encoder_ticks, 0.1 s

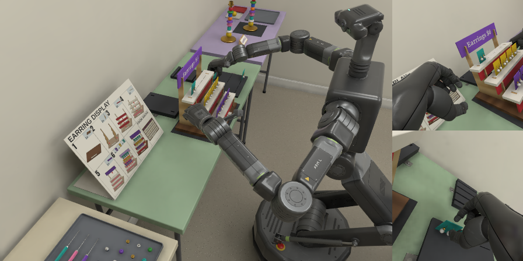R joints 89 40 -94 77 -130 48 -123, 686 -239 69, 17 2 -98, 98 -4 17, 8, tips 15 31 124, 15 64 126, 6 44 74, -10 40 66, -21 39 60. L joints 39 75 -23 109 106 -39 -8, 509 291 224, 30 -48 -82, -78 37 -50, 30, tips 15 -25 125, 21 -70 126, 4 -69 125, -13 -70 121, -28 -72 109. Torso joints 241. Base. Camera 106 1131 977, 34 -68 -66, -89 -45 0
3065,2504,976,2924,568,2591,653,8,15,31,124,15,64,126,6,44,74,-10,40,66,-21,39,60,2491,2906,1791,3285,3252,1602,1957,30,15,-25,125,21,-70,126,4,-69,125,-13,-70,121,-28,-72,109,241,0,0,2048

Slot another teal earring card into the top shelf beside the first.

3059,2500,974,2918,561,2585,659,8,15,31,124,15,64,126,6,44,75,-10,40,66,-21,39,59,2491,2906,1791,3285,3252,1601,1957,31,15,-24,125,21,-70,125,4,-70,125,-13,-70,121,-27,-72,109,241,0,0,2048
